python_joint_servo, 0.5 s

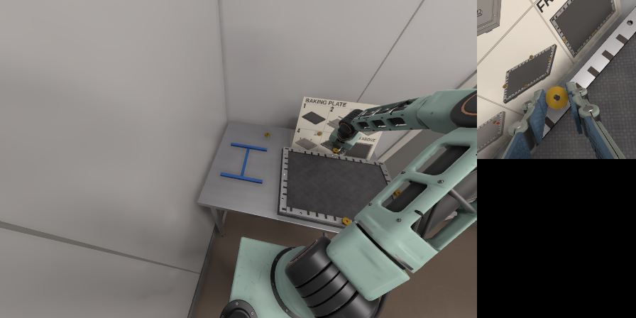R joints 45 49 37 99 -79 32 -102, 625 -228 103, 38 -27 -88, -57 -82 0, 29. Torso joints 435. Base. Head 12 52. Camera -7 151 714, 60 13 -79, 21 -98 0
arm.servo_j([0.780, 0.854, 0.654, 1.733, -1.384, 0.565, -1.773])
arm.gripper.move(0.029)
torso.move(0.435)
base.move(0.000, 0.000, 0.000)
head.move(0.210, 0.908)

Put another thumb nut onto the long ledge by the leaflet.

arm.servo_j([0.764, 0.863, 0.631, 1.748, -1.418, 0.549, -1.728])
arm.gripper.move(0.000)
